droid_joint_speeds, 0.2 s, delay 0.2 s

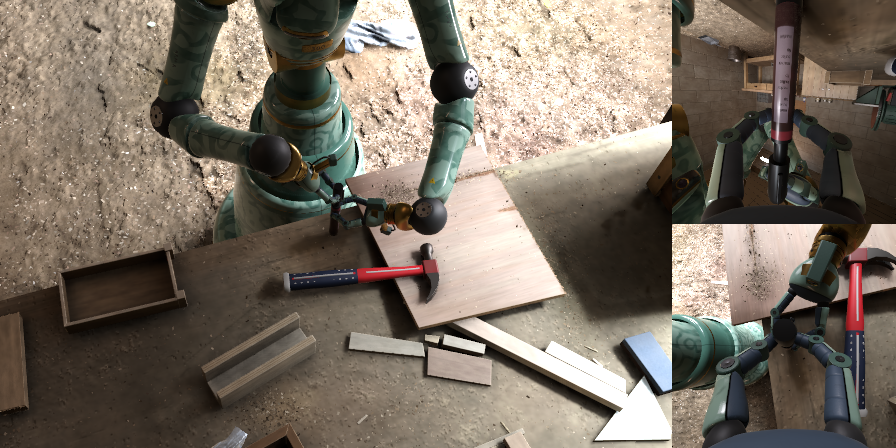R joints 19 27 -22 117 64 -88 48, 344 -54 142, 7 64 -76, 99 -12 -1, 10, tips 0 -10 96, 0 11 96. L joints 49 14 -64 54 -62 83 -16, 348 -47 80, -54 -77 -34, 82 -57 0, 11, tips 0 10 96, 0 -12 96. Torso joints 349. Camera 1051 -358 1272, -48 21 -85, 33 94 5

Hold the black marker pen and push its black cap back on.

[-0.10, -0.03, 0.00, 0.16, -0.27, 0.12, 0.33, 1.00, 0.000, 0.000, 0.000, 0.000, 0.000, 0.000, 0.00, 0.00, 0.00, 0.00, 0.00, 0.00, 0.00, 0.99, 0.000, 0.000, 0.000, 0.000, 0.000, 0.000, 0.000]
